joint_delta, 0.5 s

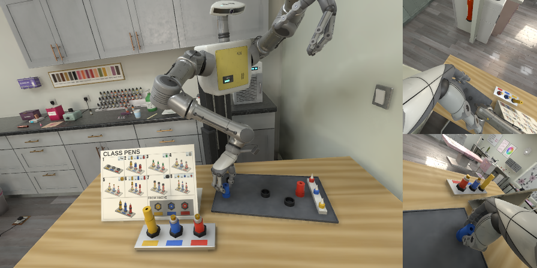R joints 65 58 -92 95 -124 89 -33, 534 -367 50, 0 0 -100, 5 -100 0, 20, tips 15 31 134, 26 67 135, 7 67 135, -11 44 68. L joints 111 2 -31 32 71 -101 81, 693 -204 586, -43 -54 -73, -79 -17 59, 104, tips 9 10 133, 25 -112 135, 6 -113 135, -11 -113 131. Torso joints 894. Base. Camera 1109 -708 593, -83 38 -40, 46 88 -12

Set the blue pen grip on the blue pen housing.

R518520502510505497467485t502520494i498489497m500491496r500501494 L500500500501500500501500 B500500500
